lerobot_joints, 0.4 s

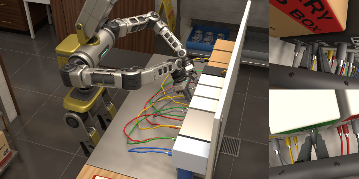R joints 97 1 -107 74 -103 69 -103, 546 46 182, 42 0 -91, 0 -100 0, 14. L joints 77 63 -104 92 127 -15 10, 549 241 119, 59 -57 -58, 1 -71 71, 14. Torso joints 448. Base. Camera 812 -1283 1297, -31 72 -62, 93 36 -4
{"right_j1.pos": 97.2, "right_j2.pos": 1.4, "right_j3.pos": -106.8, "right_j4.pos": 73.6, "right_j5.pos": -102.8, "right_j6.pos": 69.0, "right_j7.pos": -102.9, "right_grip.pos": 13, "left_j1.pos": 77.0, "left_j2.pos": 62.7, "left_j3.pos": -103.9, "left_j4.pos": 91.7, "left_j5.pos": 126.6, "left_j6.pos": -15.2, "left_j7.pos": 9.6, "left_grip.pos": 13, "t1.pos": 447.5, "forward.pos": 0.0, "left.pos": 0.0, "turn_left.pos": 0.0}

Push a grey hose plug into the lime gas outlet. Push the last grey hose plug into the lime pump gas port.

{"right_j1.pos": 97.3, "right_j2.pos": -4.3, "right_j3.pos": -109.8, "right_j4.pos": 65.4, "right_j5.pos": -104.5, "right_j6.pos": 72.9, "right_j7.pos": -106.3, "right_grip.pos": 0, "left_j1.pos": 60.4, "left_j2.pos": 61.3, "left_j3.pos": -84.0, "left_j4.pos": 86.1, "left_j5.pos": 139.7, "left_j6.pos": -18.1, "left_j7.pos": -5.4, "left_grip.pos": 0, "t1.pos": 448.0, "forward.pos": 0.5, "left.pos": 0.1, "turn_left.pos": 0.0}
